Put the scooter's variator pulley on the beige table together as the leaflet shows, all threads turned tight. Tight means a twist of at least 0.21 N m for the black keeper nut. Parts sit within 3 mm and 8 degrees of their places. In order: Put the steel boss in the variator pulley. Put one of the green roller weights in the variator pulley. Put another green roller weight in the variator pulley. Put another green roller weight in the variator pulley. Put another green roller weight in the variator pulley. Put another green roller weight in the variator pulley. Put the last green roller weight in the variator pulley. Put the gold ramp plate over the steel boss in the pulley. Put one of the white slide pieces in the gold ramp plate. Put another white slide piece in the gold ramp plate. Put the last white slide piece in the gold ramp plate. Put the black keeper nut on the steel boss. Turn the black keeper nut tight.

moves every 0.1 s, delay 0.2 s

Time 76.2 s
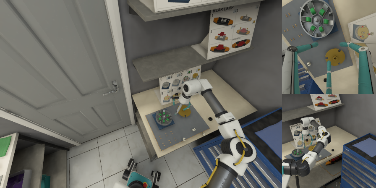C555 R581702354500600500562500578098t500444700i548528700m452528700e607638269

R532540512501521499500
R519539507501513499500
R508528502
hold
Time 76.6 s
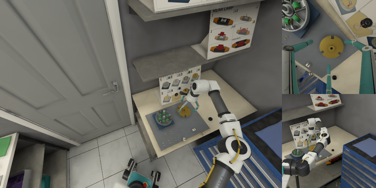C555 R596712360500600500584501555128t500430700i560535700m439535700e607644271

hold
hold
hold
R498506500
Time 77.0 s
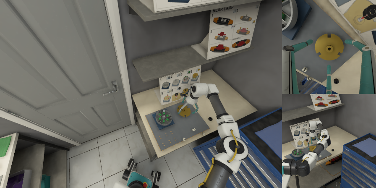C555 R597717360500600500586500552128t500430700i561535700m439535700e607646271

R498512501
R498516501
R499516500
R499511499
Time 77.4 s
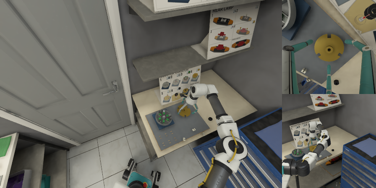C555 R597720361500600500586500552128t500430700i561535700m439535700e607647271

hold
hold
hold
hold
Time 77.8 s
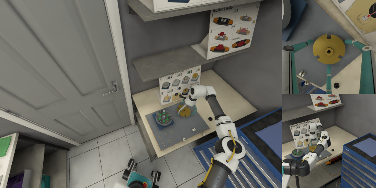C555 R597723361500600500586500552128t500430700i561535700m439535700e607649271

Rt500504500i497498500m503498500
hold
Rt500504500i497498500m503498500
Rt500504500i496498500m504498500
hold
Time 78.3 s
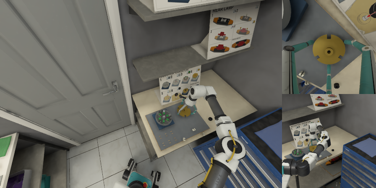C555 R597723361500600500586500552118t500435700i557533700m443533700e607649271

Rt500499500i501500500m504498500
Rt500503500i496498500m504498500
Rt500509500i488493500m511494500
Rt500515500i481489500m517490500
Rt500515500i481489500m518490500
R498493499m518490500
R498482499i482488500
R496467498500501500500
R490450496500503500500m518490500
R477447491500508500500
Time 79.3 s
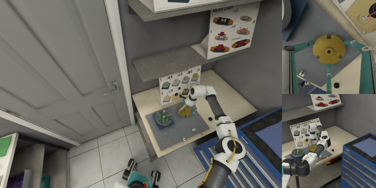C555 R597721360500600500586500552115t500436700i555532700m445532700e607647271

R460456484500515500500
R445471478500522500500e501482495
R435484474499526500500e500486496
R431492472499528500500
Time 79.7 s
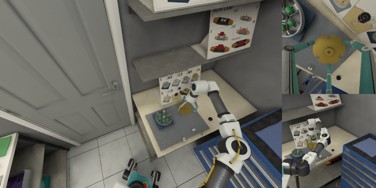C555 R590707358500600500590500543115t500436700i556532700m445532700e607640270

R429496471499529500500
R431497471500528500500
R433498472500527500500
R441499476500524501500
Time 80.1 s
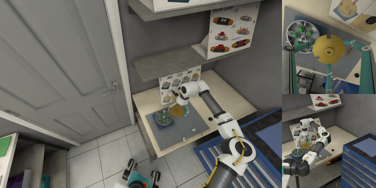C555 R569705349501600500599499514115t500436700i556532700m445532700e606636269

R453501481500519501500i481490500m517488500
R468501487500513501500
R482501492
hold
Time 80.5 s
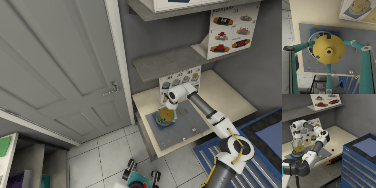C555 R551705343501600500599499489115t500436700i555532700m445531700e604635271

hold
R498498499499501500500
R499498499
Ri483488500m519490500
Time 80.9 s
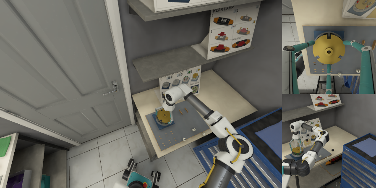C555 R548706341500600500599500485115t500436700i555532700m444531700e604635271

R499498499500500500500
R499498499
R499499499501500499500
R499500499
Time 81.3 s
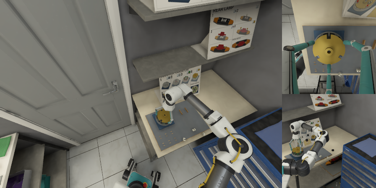C555 R548706341500600499599500485115t500436700i556531700m445532700e604635272

R499501499
R498501500i481490500m517488500
R498501500
R498501499
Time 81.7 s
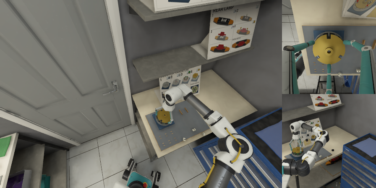C555 R549706341501600500599499485115t500436700i556531700m445532700e604635271

hold
hold
R499498499
hold
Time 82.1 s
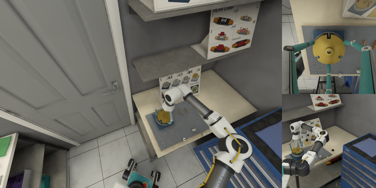C555 R548707341501600500599499485115t500436700i555532700m445531700e604635272

Ri483488500m518490500
hold
R499499500
R498502500
R498505499
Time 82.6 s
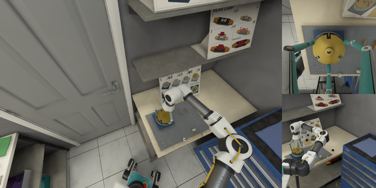C555 R549707341501600500599499485115t500436700i556531700m445532700e604635272

R498506499
R499506499
R499504499
R499502499i481490499m517489499
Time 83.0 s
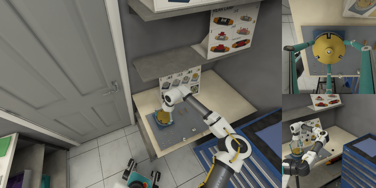C555 R548709341501600500599499485115t500436700i556531700m445532700e604637272

R498500500
R498499500
R498499499
Ri483489500m518489500
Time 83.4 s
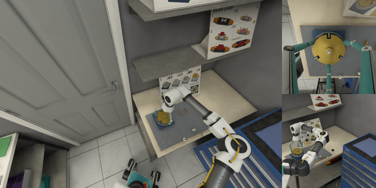C555 R548711341501600500599499485115t500436700i555532700m444531700e604637272

R499498498
hold
R500498500
hold
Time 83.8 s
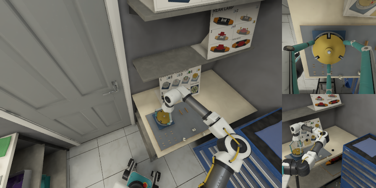C555 R548711341501600500599499485115t500436700i555532700m445531700e604637272

R499498500
hold
R498499499
hold
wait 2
